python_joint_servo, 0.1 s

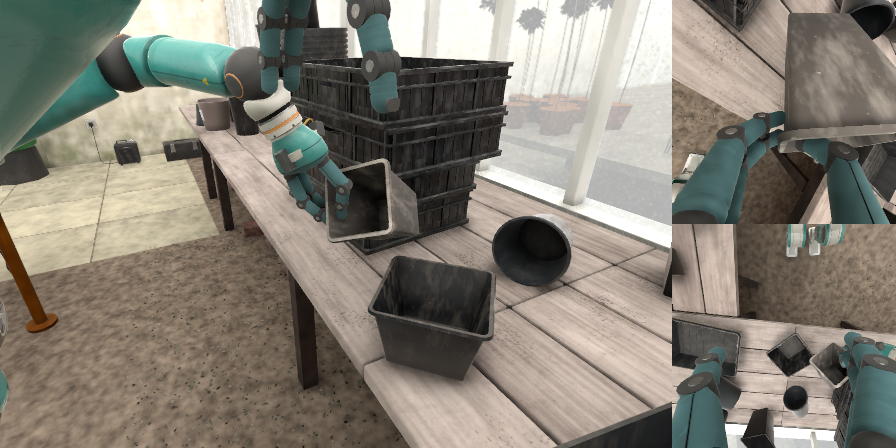R joints 159 70 -83 86 124 -115 -33, 464 -192 1122, 0 0 -100, 0 100 0, 126, tips 0 -75 146, 12 74 147, -12 74 147. L joints 135 53 -87 97 -91 65 13, 601 -2 902, 39 -25 -89, 36 -84 40, 0, tips 0 9 145, 12 -5 147, -12 -5 146. Torso joints 316. Camera 290 -465 1153, 50 75 -44, 82 -57 -2
right.servo_j([2.767, 1.223, -1.449, 1.504, 2.172, -2.010, -0.571])
right.gripper.move(0.126)
right.move_thumb(0.000, -0.075, 0.146)
right.move_index(0.012, 0.074, 0.147)
right.move_middle(-0.012, 0.074, 0.147)
left.servo_j([2.362, 0.927, -1.519, 1.699, -1.586, 1.134, 0.234])
left.gripper.move(0.000)
left.move_thumb(0.000, 0.009, 0.145)
left.move_index(0.012, -0.005, 0.147)
left.move_middle(-0.012, -0.005, 0.146)
torso.move(0.316)

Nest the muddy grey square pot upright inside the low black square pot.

left.servo_j([2.376, 0.880, -1.481, 1.641, -1.532, 1.148, 0.364])
left.move_thumb(0.000, -0.003, 0.139)
left.move_index(0.012, 0.005, 0.142)
left.move_middle(-0.012, 0.004, 0.142)
